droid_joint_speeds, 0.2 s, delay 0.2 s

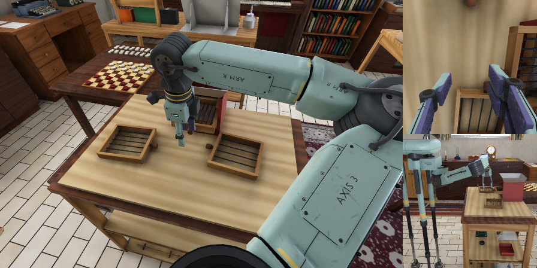R joints 39 109 -76 120 -73 91 -7, 609 166 133, 11 0 -99, 99 1 11, 52. Torso joints 587. Base. Camera 234 20 538, 68 17 -71, 25 -97 0

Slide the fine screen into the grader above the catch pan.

[-0.08, -0.05, -0.13, -0.32, -0.11, 0.00, -0.26, 0.56, 0.000, 0.000, 0.000, 0.00]
